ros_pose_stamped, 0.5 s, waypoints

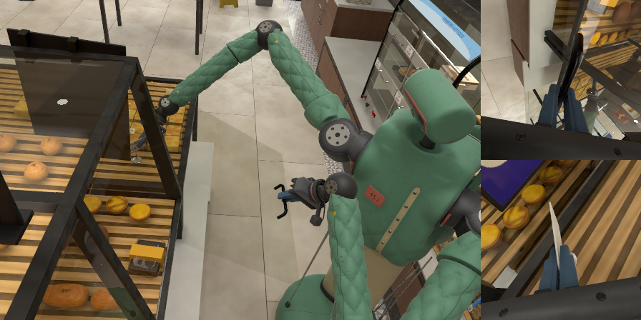R 452 -934 989, 75 -3 -66, -4 -100 0, 1. L 370 -250 1185, 11 -70 -70, 55 -55 63, 10. Camera 1068 126 2019, -57 -47 -67, -70 71 10
right_pose: {position: {x: 0.4519, y: -0.9337, z: 0.9888}, orientation: {x: 0.911, y: -0.016, z: 0.411, w: 0.008}}
right_gripper: {position: 0.0012}
left_pose: {position: {x: 0.3697, y: -0.2499, z: 1.1848}, orientation: {x: 0.878, y: 0.284, z: -0.062, w: 0.381}}
left_gripper: {position: 0.0098}

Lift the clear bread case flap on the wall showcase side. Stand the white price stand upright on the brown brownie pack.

right_pose: {position: {x: 0.4383, y: -0.9231, z: 0.9957}, orientation: {x: 0.912, y: -0.011, z: 0.411, w: 0.005}}
right_gripper: {position: 0.0000}
left_pose: {position: {x: 0.3484, y: -0.2268, z: 1.2678}, orientation: {x: 0.891, y: 0.305, z: -0.090, w: 0.325}}
left_gripper: {position: 0.0000}
